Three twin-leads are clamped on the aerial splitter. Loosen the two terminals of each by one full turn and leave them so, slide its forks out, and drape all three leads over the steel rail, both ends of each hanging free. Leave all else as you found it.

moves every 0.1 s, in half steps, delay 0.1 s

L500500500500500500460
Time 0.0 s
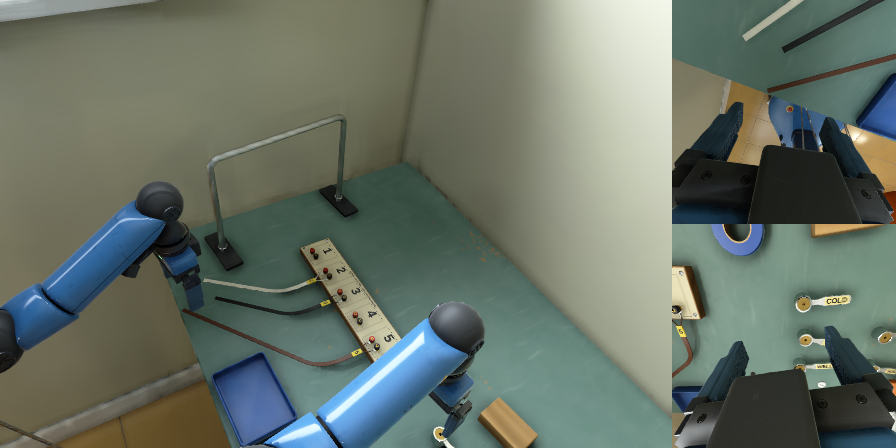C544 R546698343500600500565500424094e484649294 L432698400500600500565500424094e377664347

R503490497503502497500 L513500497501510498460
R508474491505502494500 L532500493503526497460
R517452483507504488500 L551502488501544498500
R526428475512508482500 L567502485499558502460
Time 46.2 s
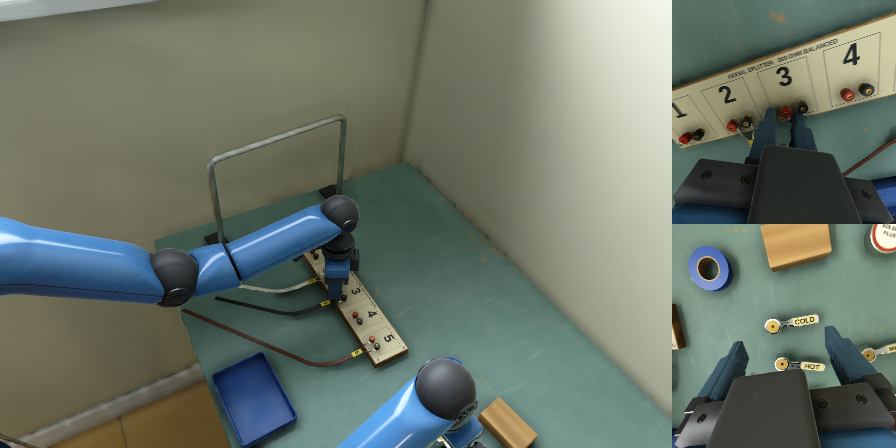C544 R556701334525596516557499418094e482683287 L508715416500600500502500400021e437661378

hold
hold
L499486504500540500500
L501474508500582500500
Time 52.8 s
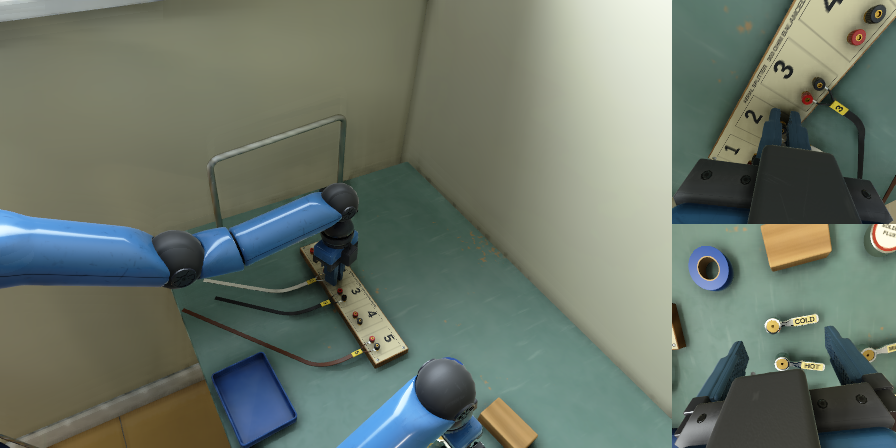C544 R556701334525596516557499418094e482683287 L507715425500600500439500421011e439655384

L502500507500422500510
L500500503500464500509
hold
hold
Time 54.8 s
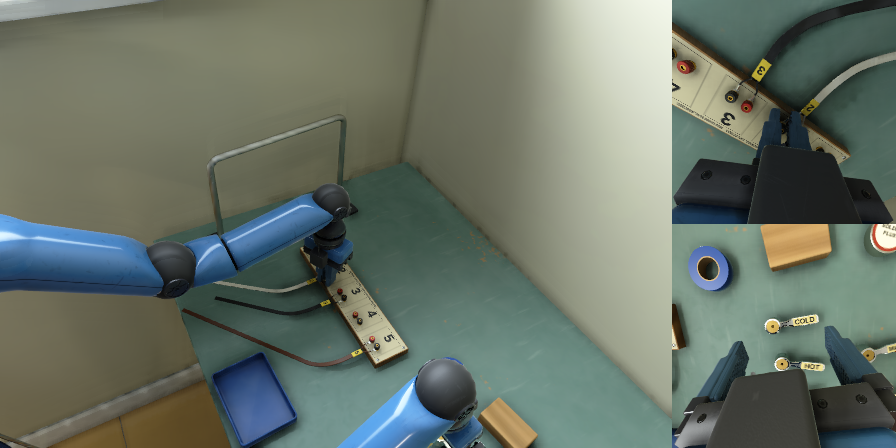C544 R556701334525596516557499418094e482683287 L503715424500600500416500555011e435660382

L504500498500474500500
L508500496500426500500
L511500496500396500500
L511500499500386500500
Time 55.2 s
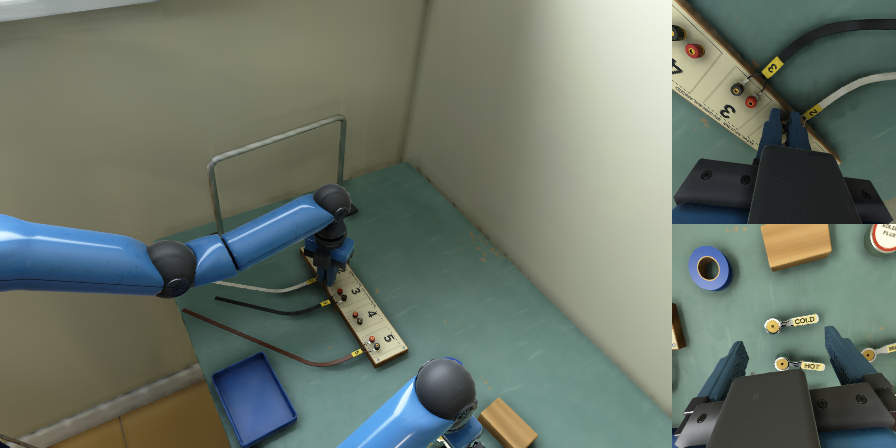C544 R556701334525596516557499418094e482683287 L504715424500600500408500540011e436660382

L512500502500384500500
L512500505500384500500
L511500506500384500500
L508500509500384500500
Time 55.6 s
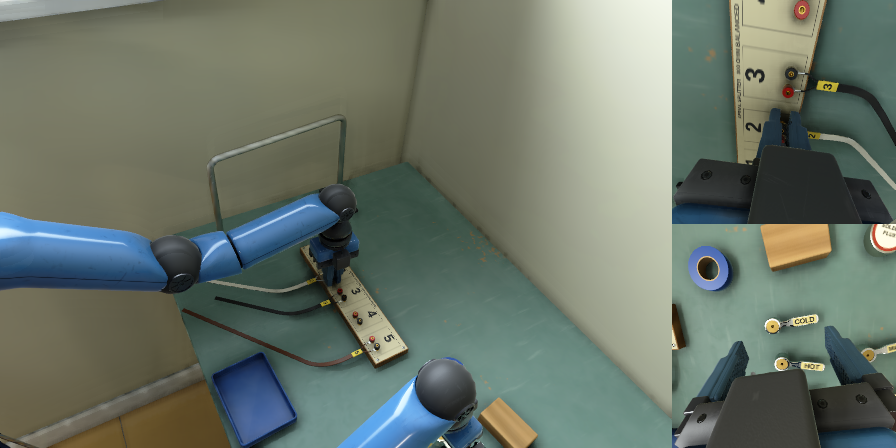C544 R556701334525596516557499418094e482683287 L507715424500600500416500446011e438657383

L505500509500388500500
L502500510500396500500
L502500507501422498510
L500500503500464500509
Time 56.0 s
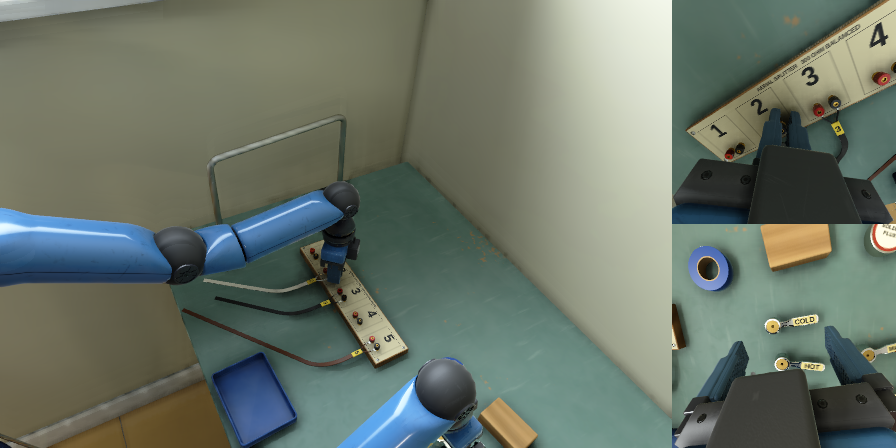C544 R556701334525596516557499418094e482683287 L508715426500600500486500401011e440653385

hold
hold
hold
hold
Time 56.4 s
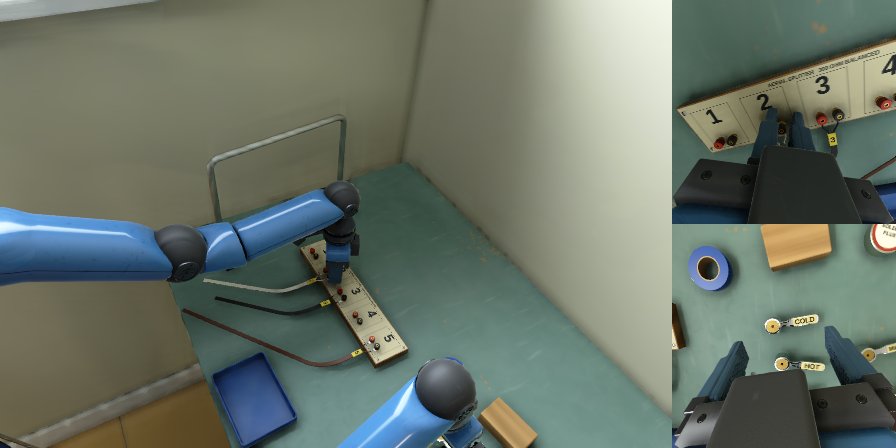C544 R556701334525596516557499418094e482683287 L508715427500600500502500400017e440653385

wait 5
L499500502
hold
hold
hold
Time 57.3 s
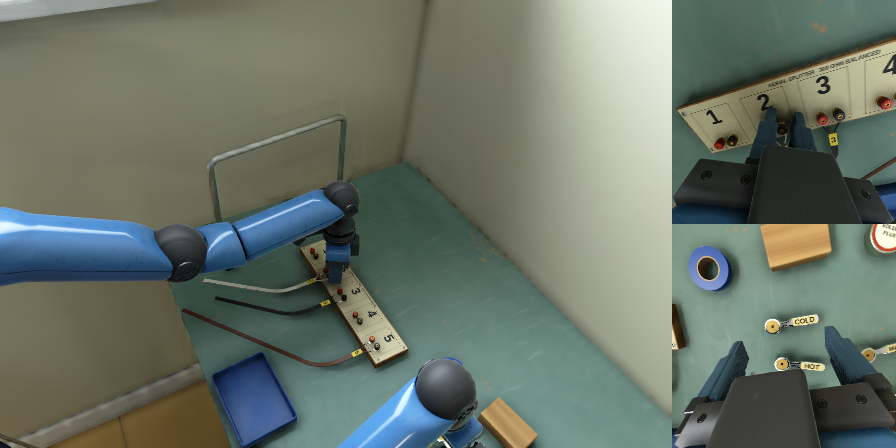C544 R556701334525596516557499418094e482683287 L508715427500600500501500400020e440653385

L499486494501548498500
L496474489500598500500
L488478495500614500500
L481486508500614500500
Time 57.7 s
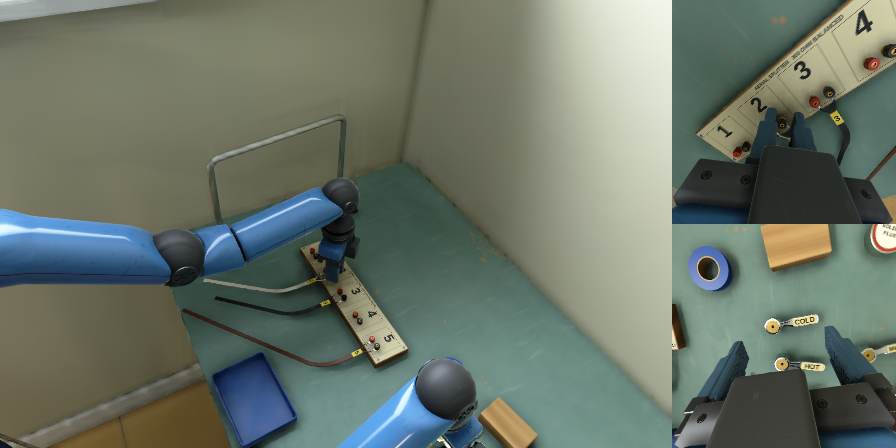C544 R556701334525596516557499418094e482683287 L507712426500600500455500411020e439654384

L478494523500614500500
L481498533500612500500
L489504532500612500500
L497510526500614500500
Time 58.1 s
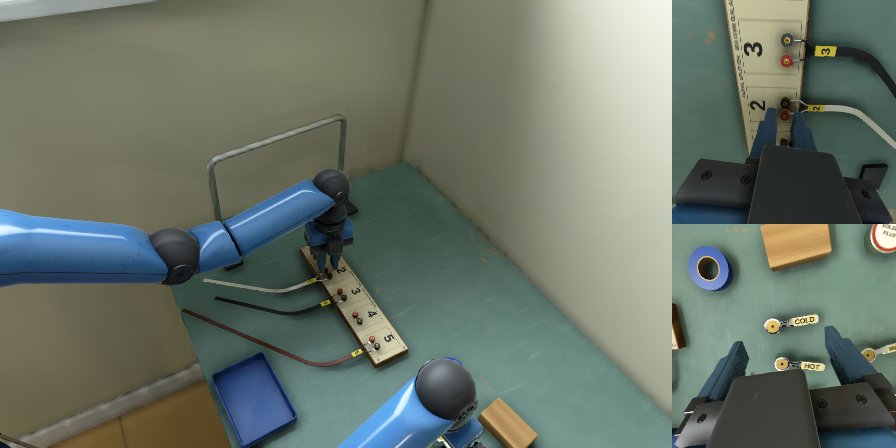C544 R556701334525596516557499418094e482683287 L503711431500600500403500477020e437656386

L505516512500610500500
L509522502500598500480
L504516498500562500500
L501504498
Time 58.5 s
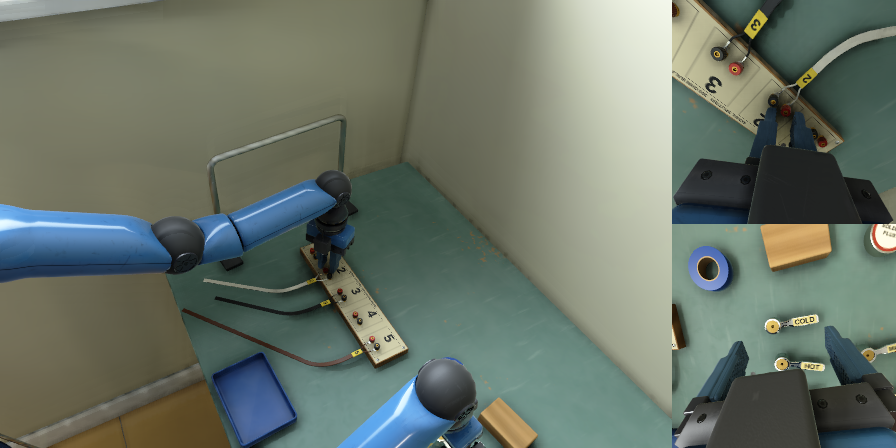C544 R556701334525596516557499418094e482683287 L504715434500600499411500546020e438652389

L500500500
L500500500501494498500
L496500502501456498500
L490500502500410500500
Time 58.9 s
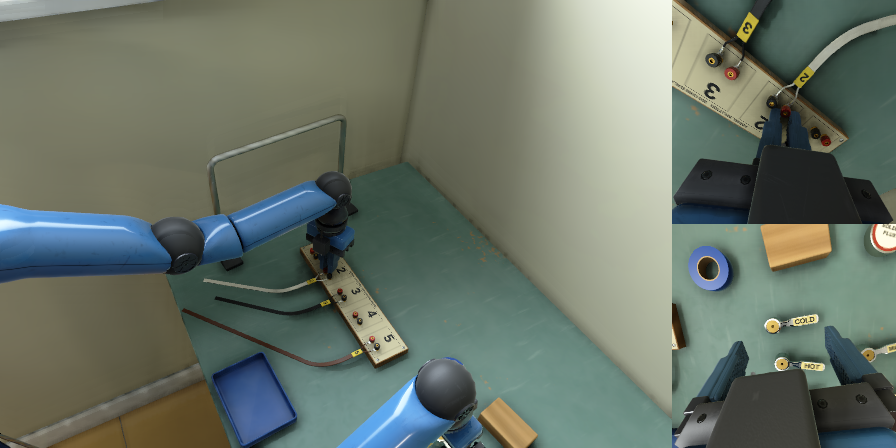C544 R556701334525596516557499418094e482683287 L504715434500600500413500549011e438652389

L489500501500388500500
L487500500500384500500
L488500495500386500500
L489500494499386502500
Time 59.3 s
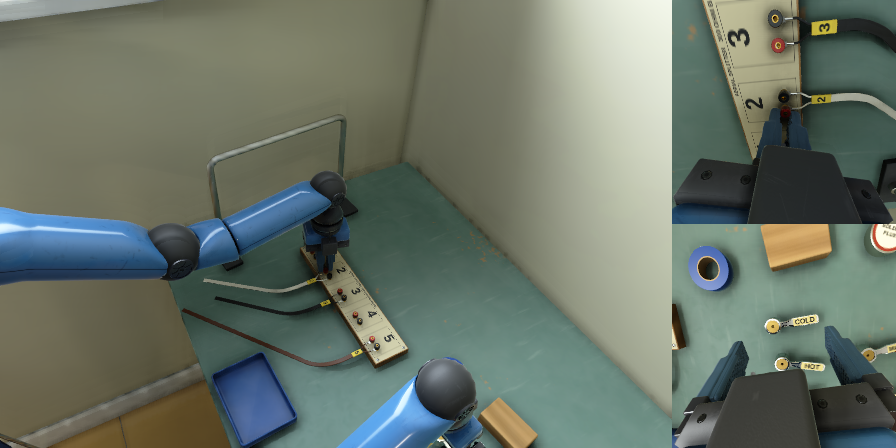C544 R556701334525596516557499418094e482683287 L502715434501600500405501467011e436655388

L491500492499384502500
L492500491500384500500
L495500491500390500500
L498500490500402500510
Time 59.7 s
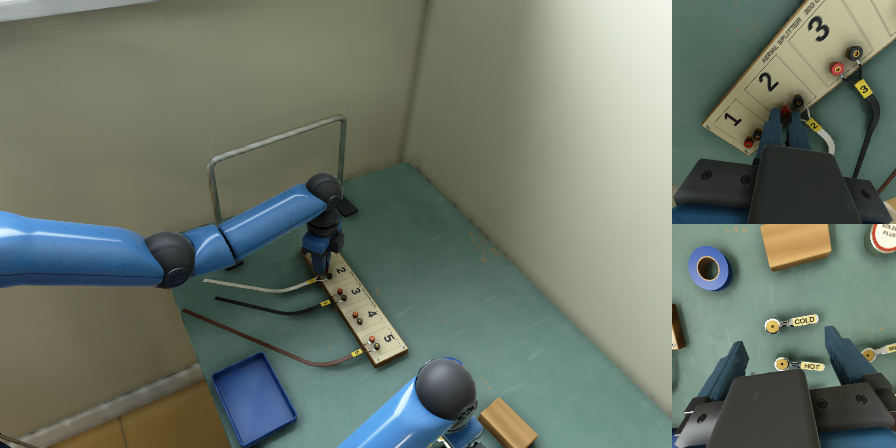C544 R556701334525596516557499418094e482683287 L500715432501600500465501406011e434659386

L498500493500440500509
L500500497499478502500
hold
L500500500500506500500
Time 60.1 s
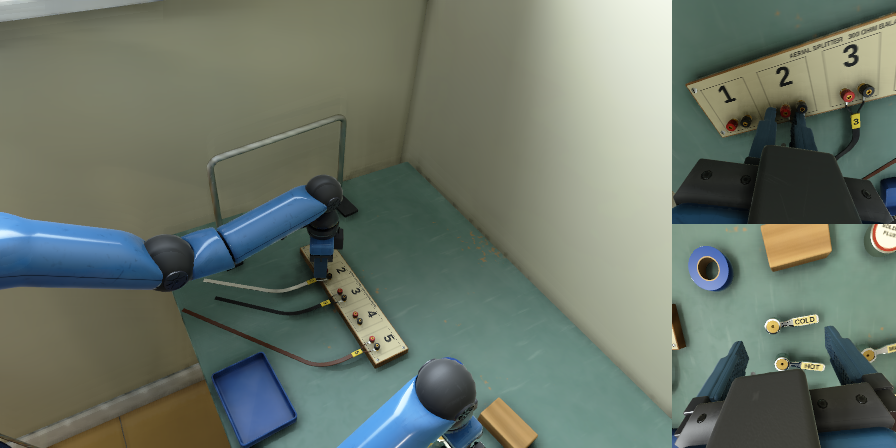C544 R556701334525596516557499418094e482683287 L500715431500600500502500400021e434660385

L501498506501546498500
L502498510500590500500
L504498511500610500500
L505500509500616500500
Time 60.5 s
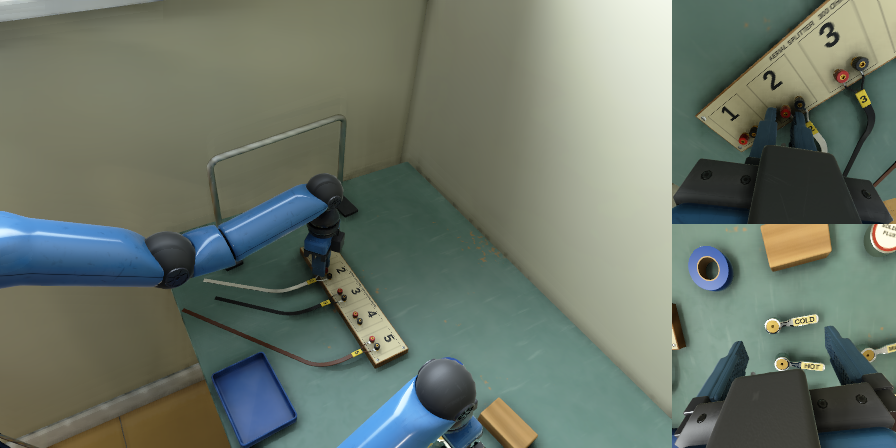C544 R556701334525596516557499418094e482683287 L500715432500600500467500405020e434659386

L508500506500616500500
L511498506500616500500
L510498503500616500500
L510500500500616500500
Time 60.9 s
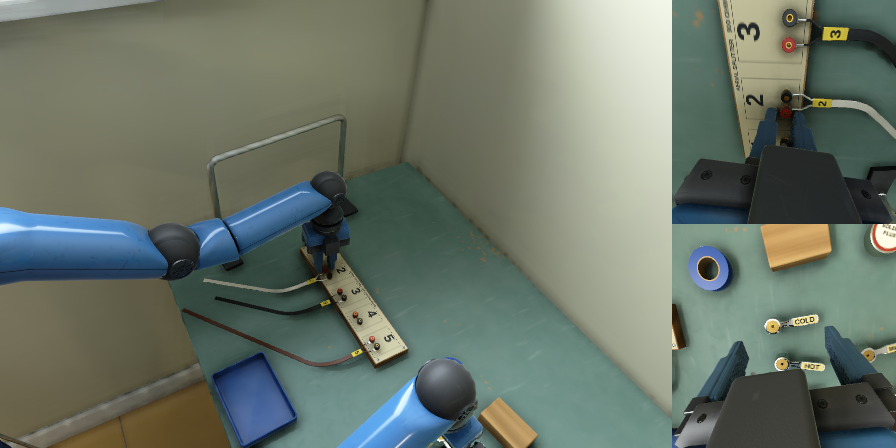C544 R556701334525596516557499418094e482683287 L502715434500600500403500477020e436655388

L511500499500610500500
L510500498500598500480
L505498497500562500500
L501498498
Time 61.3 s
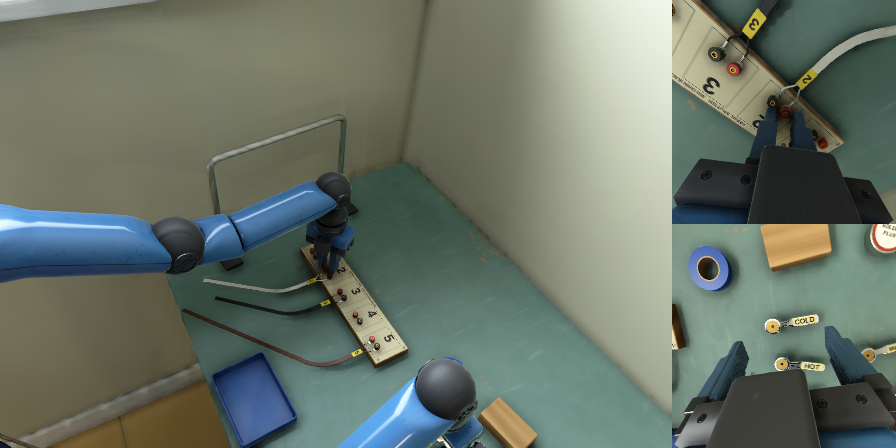C544 R556701334525596516557499418094e482683287 L504715434500600500414500551020e438652389

hold
hold
hold
L500500500500494500500
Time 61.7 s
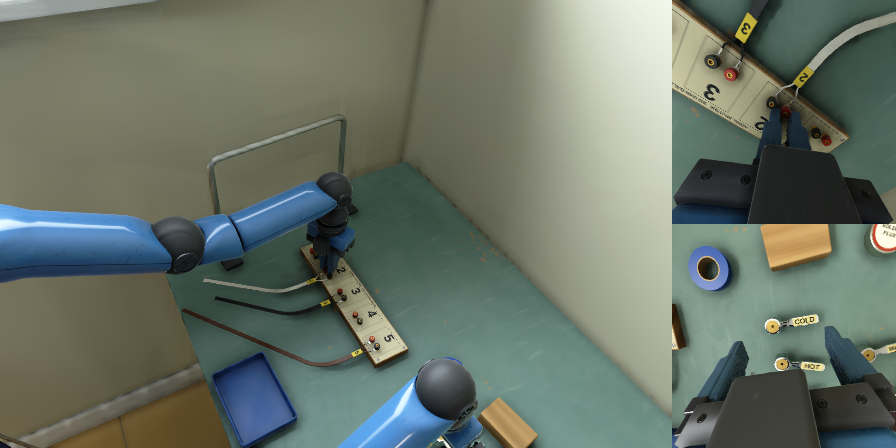C544 R556701334525596516557499418094e482683287 L504715434500600500416500554011e439652388

L496500502500456500500
L490500502501412498500
L489500501501390498500
L487500500500384500500
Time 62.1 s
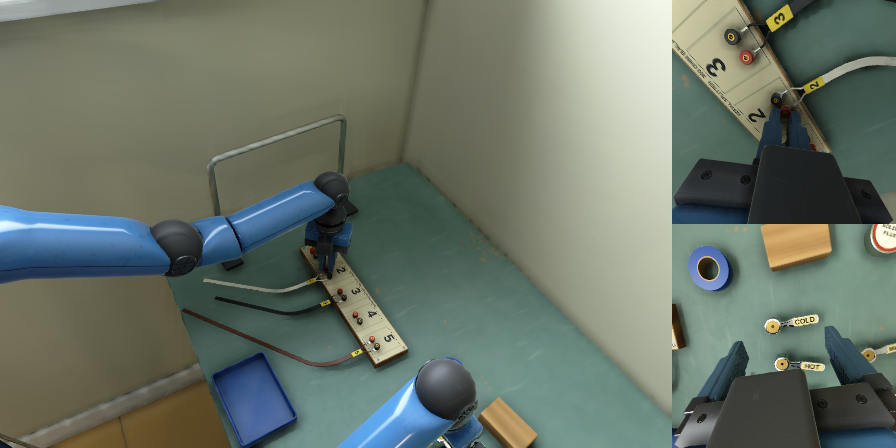C544 R556701334525596516557499418094e482683287 L503715434500600500403500523011e438653388

L487500497500384500500
L489500494500384500500
L491500492500384500500
L492500491500386500500
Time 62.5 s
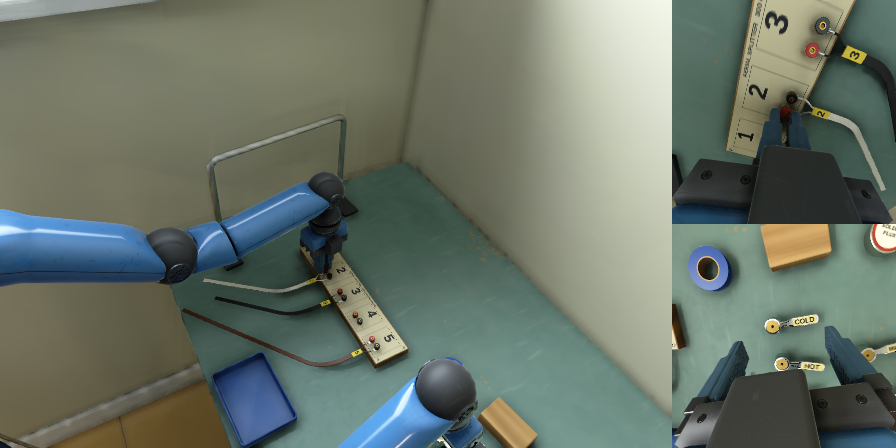C544 R556701334525596516557499418094e482683287 L501715433500600500429500430011e435657387

L495500491500390500500
L498500490500402500510
L499500494500438500509
hold
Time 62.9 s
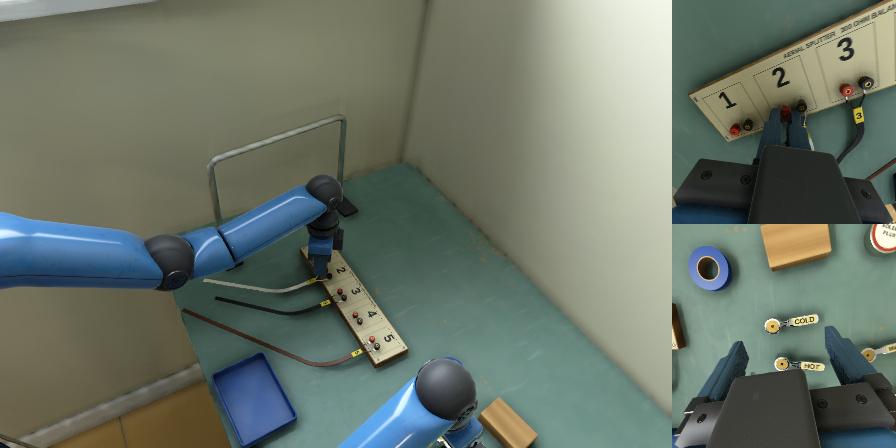C544 R556701334525596516557499418094e482683287 L500715431500600500497500400012e434659386

hold
L500498500500506500500
L500498503500544500500
L501498508500590500500
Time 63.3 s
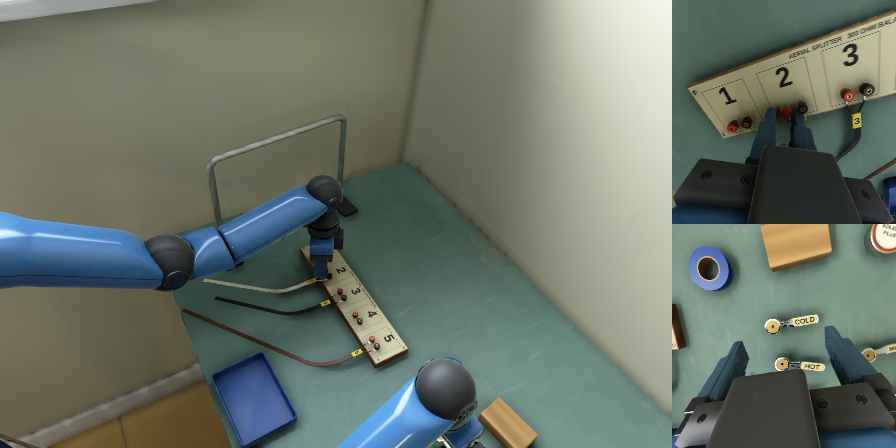C544 R556701334525596516557499418094e482683287 L500715431500600500500500400020e434659386

L504500511498612499500
L507500511500616500500
L506500508500616500500
L509498505500616500500
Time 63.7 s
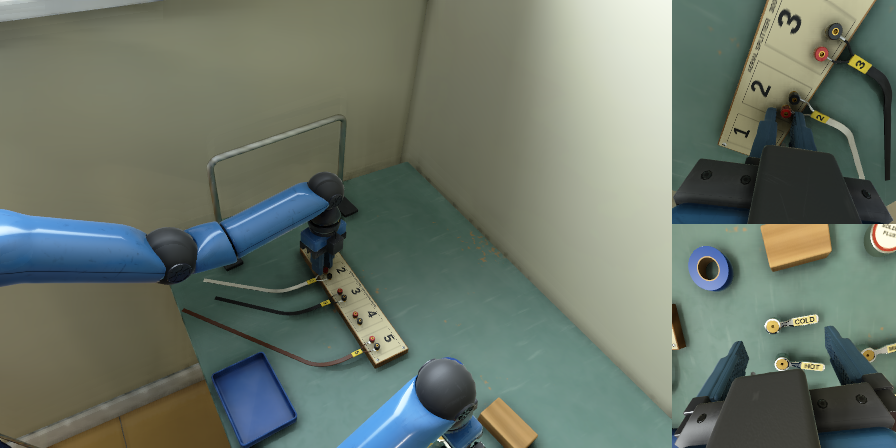C544 R556701334525596516557499418094e482683287 L501715433500600500422500437020e435657387

L510498503500616500500
L513500500500614500500
L511498499501608498500
L508498496500598500480
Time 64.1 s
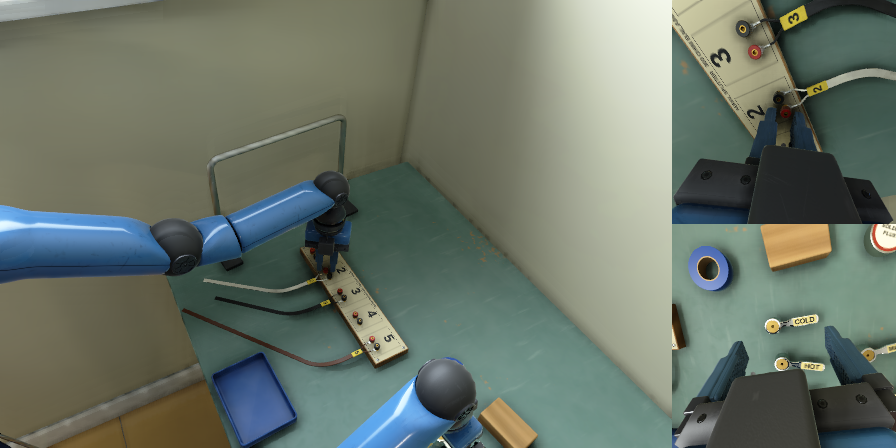C544 R556701334525596516557499418094e482683287 L503715434500600500400500510020e438653389

L505500497500562500500
hold
hold
L500498500500500500500
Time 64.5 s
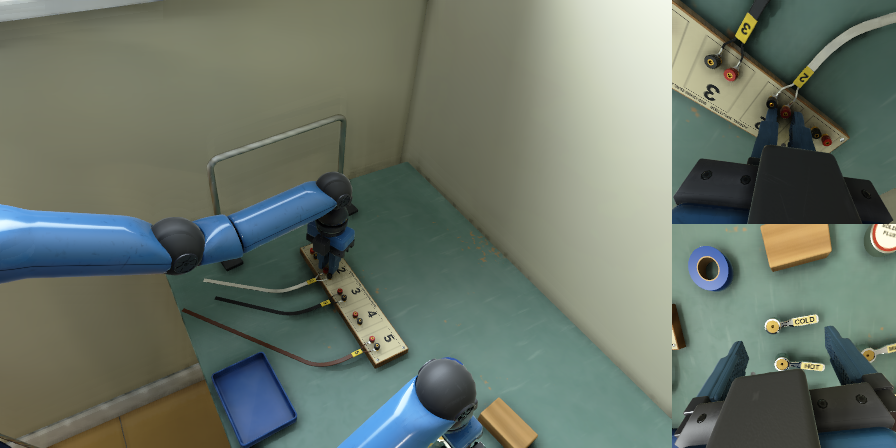C544 R556701334525596516557499418094e482683287 L504715434500600500416500554012e438652388

hold
L499498502500494500500
L496498502500456500500
L492498504500410500500
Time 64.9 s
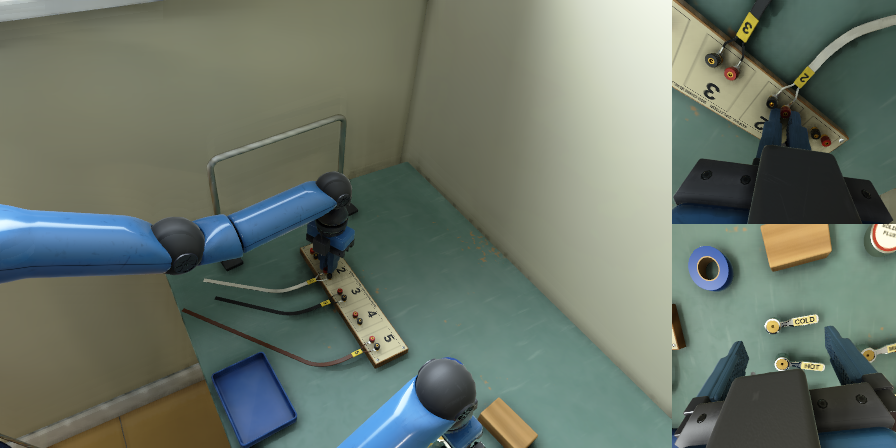C544 R556701334525596516557499418094e482683287 L504715434500600500415500553011e438652388

L489498501500390500500
L487498500500386500500
L488498498500384500500
L488498495500384500500
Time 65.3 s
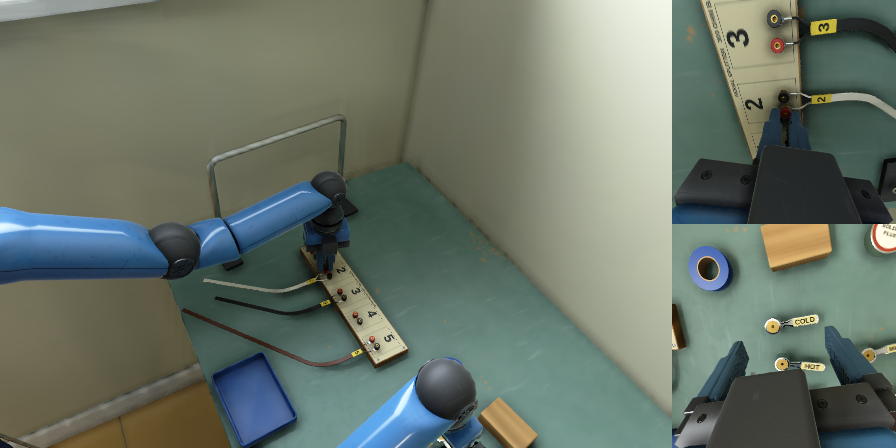C544 R556701334525596516557499418094e482683287 L502715434500600500405500468011e436655388

L491498492500384500500
L492498491500384500500
L495498491500390500500
L498498490500402500510
